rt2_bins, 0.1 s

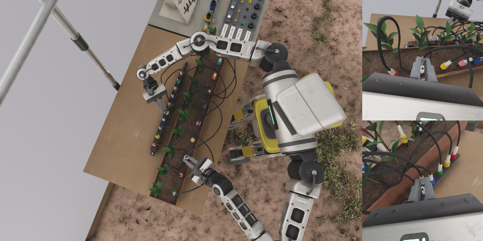R 519 -159 112, -29 76 -59, 93 36 0, 11. L 448 105 179, 53 -62 -58, -76 -65 0, 11. Base. Camera 478 117 1135, -3 -20 -98, -99 17 0

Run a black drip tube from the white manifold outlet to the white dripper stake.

0 128 128 128 128 128 128 254 128 128 128 128 128 128 255 128 128 128
